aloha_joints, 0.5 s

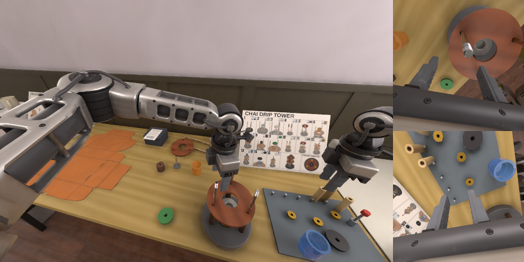R joints 115 56 -125 96 -78 76 -45, 460 -320 202, 0 0 -100, -98 18 0, 33. L joints 101 15 -104 97 -80 78 13, 409 6 199, 0 0 -100, -92 -40 0, 67. Torso joints 457. Base. Camera 127 19 551, 82 18 -54, 21 -98 0
[1.768, 0.262, -1.813, 1.688, -1.399, 1.359, 0.226, 0.61, 2.014, 0.981, -2.177, 1.680, -1.354, 1.322, -0.793, 0.30, 0.457, 0.000, 0.000, 0.000]

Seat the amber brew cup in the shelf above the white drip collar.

[1.697, 0.334, -1.839, 1.365, -1.407, 1.376, -0.098, 0.68, 2.016, 0.981, -2.177, 1.680, -1.353, 1.325, -0.793, 0.30, 0.457, 0.000, 0.000, 0.000]
